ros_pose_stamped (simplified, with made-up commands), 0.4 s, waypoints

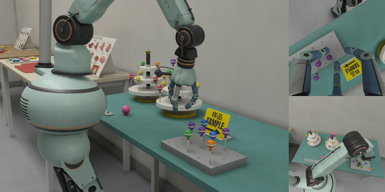R 232 -372 168, 1 22 -98, 85 52 12, 45, tips 0 -31 147, 27 15 147, -27 15 147. Base. Camera -503 -1315 499, 51 82 -24, 85 -53 0
pose: {position: {x: 0.2317, y: -0.3722, z: 0.1682}, orientation: {x: -0.482, y: -0.870, z: -0.097, w: 0.050}}
gripper: {position: 0.0454}
thumb: {thumb_x: 0.0000, thumb_y: -0.0305, thumb_z: 0.1469}
index: {index_x: 0.0268, index_y: 0.0154, index_z: 0.1467}
middle: {middle_x: -0.0266, middle_y: 0.0155, middle_z: 0.1467}
base: {forward: 0.0000, left: 0.0000, turn_left: 0.000}

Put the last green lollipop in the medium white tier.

pose: {position: {x: 0.2006, y: -0.4643, z: 0.1451}, orientation: {x: -0.518, y: -0.848, z: -0.097, w: 0.059}}
thumb: {thumb_x: 0.0000, thumb_y: -0.0306, thumb_z: 0.1469}
index: {index_x: 0.0271, index_y: 0.0159, index_z: 0.1466}
middle: {middle_x: -0.0263, middle_y: 0.0154, middle_z: 0.1467}
